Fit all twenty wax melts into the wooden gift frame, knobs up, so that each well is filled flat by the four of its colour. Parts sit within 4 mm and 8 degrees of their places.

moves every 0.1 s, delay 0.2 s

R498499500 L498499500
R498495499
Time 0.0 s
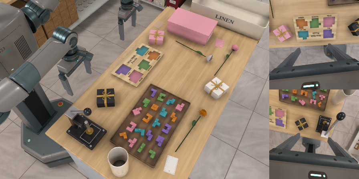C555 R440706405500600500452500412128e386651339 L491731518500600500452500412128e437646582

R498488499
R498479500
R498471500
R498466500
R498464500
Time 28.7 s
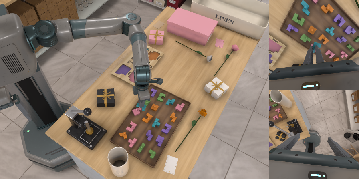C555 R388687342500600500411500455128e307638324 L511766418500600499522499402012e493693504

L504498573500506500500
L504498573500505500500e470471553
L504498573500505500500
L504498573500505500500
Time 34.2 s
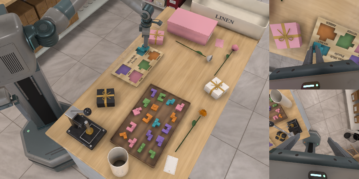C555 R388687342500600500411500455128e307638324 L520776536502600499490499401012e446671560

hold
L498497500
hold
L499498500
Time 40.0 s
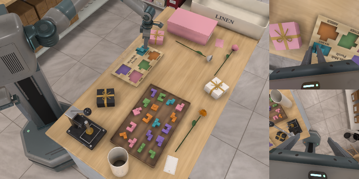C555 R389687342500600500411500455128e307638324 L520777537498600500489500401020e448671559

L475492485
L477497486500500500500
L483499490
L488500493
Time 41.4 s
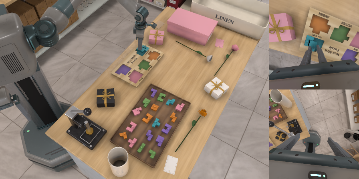C555 R388687342500600500411500455128e307638324 L510776530500600500489500401020e443666561

L499506500
hold
L498501501499500500488
hold
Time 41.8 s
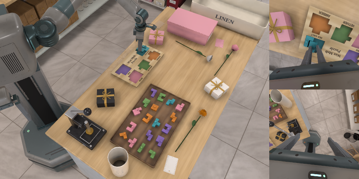C555 R388687342500600500411500455128e307638324 L510779530500600500489500401020e444667561

hold
hold
L499499500
L499499500501500499495
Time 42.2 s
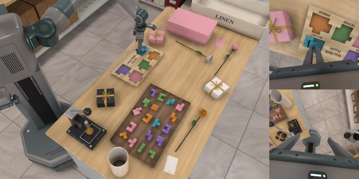C555 R388687342500600500411500455128e307638324 L510779530500600499489499401012e443668561

hold
hold
hold
L499499500499500500500
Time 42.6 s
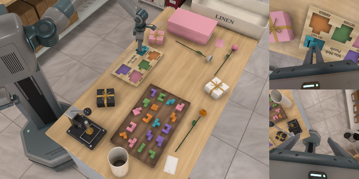C555 R388687342500600500411500455128e307638324 L510779530500600500489500401012e443667561

hold
hold
hold
L499499501500501500500
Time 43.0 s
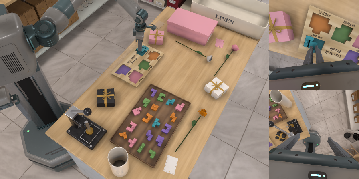C555 R388687342500600500411500455128e307638324 L510779530500600500489500401012e443668561

L499499502500503500500
L500499503500504500500
L500499504
L500499504
hold
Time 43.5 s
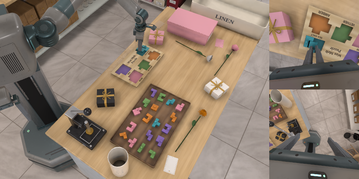C555 R388687342500600500411500455128e307638324 L510779531500600499486499401012e443668561

hold
hold
L499499501
hold
L499499502
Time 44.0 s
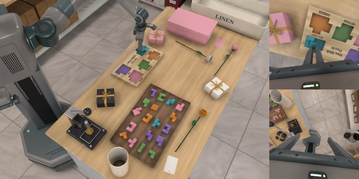C555 R388687342500600500411500455128e307638324 L511779532500600500485500401012e443668561

hold
hold
L499499501
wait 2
L499499501500500500510
L499499501500500500508
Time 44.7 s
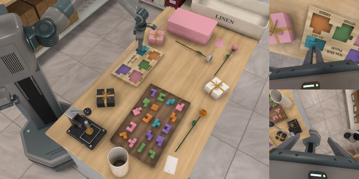C555 R388687342500600500411500455128e307638324 L511779532500600499485499401012e443668561

hold
hold
L499496500
L499489500
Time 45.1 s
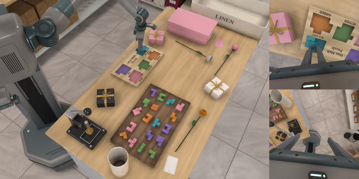C555 R388687342500600500411500455128e307638324 L511779532500600500485499401020e443668561

L499480498500502499500
L499470492500508499500
L501467481500514500504
L503470466500519500500
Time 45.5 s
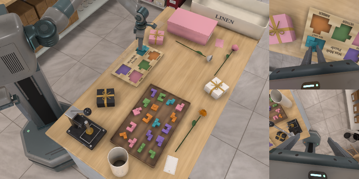C555 R388687342500600500411500455128e307638324 L511774531500600500482500402020e442666561

L505478452500523500500
L506487443500525500500
L507493439500526500500
L507497437500526500500
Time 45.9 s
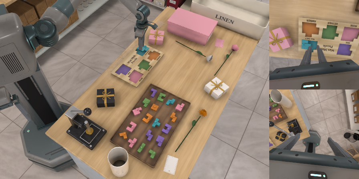C555 R388687342500600500411500455128e307638324 L513766518500600500460500408024e446663558

L507498437500526500500
L506499437500526500500
L506499437500526500500
L507499437499526500500
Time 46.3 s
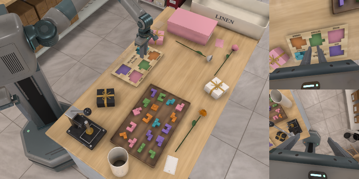C555 R388687342500600500411500455128e307638324 L516766498500600500435500424024e457665551

L507499437499526500500
L507499437499526500500
L507499437500526499500
L506499437500526499500
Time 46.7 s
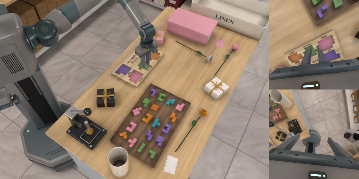C555 R388687342500600500411500455128e307638324 L518766478500600500416500445024e469670541

L506499436500526500500
L507499437500526500500
L507498436499526500500
L507498437499526500500
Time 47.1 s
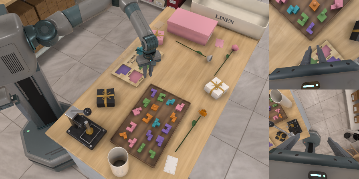C555 R388687342500600500411500455128e307638324 L521766457500600500404500472024e480678529

L507498437499526499500
L506499437500526499500
L506499437500526499500
L506499436500526500500
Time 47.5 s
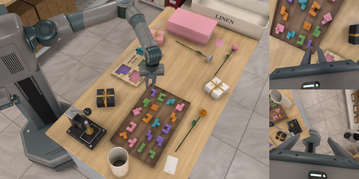C555 R388687342500600500411500455128e307638324 L524766437500600500400500501024e489688514

L507498437500526500500
L507498437499526499500
L506499439499525499500
L505501443500523499500
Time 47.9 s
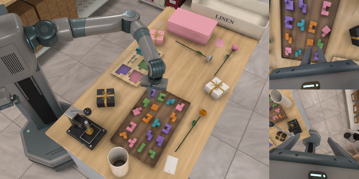C555 R388687342500600500411500455128e307638324 L526766416499600500405499530024e495697496

L505503449500521499500
L504507456500519499500
L503510465499516499500
L502515476500513499500
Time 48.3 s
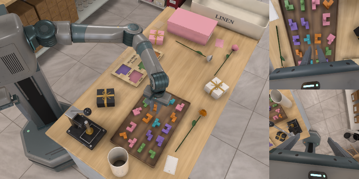C555 R388687342500600500411500455128e307638324 L529767399500600500415499552024e497703478

L500516486500509499500
L499514494
L499510498
hold
